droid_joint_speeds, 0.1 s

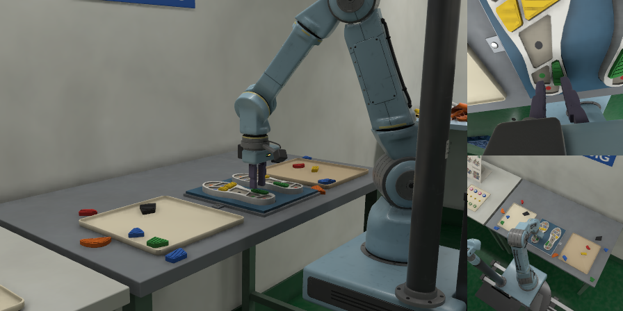R joints -38 13 -20 131 -4 43 2, 384 123 60, 0 0 -100, 1 -100 0, 23. Torso joints 389. Base. Camera -365 1087 382, 63 -75 -20, -76 -65 0

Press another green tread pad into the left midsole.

[-0.30, 0.08, 0.35, -0.30, -0.18, 0.24, -0.20, 0.43, 0.000, 0.000, 0.000, 0.00]
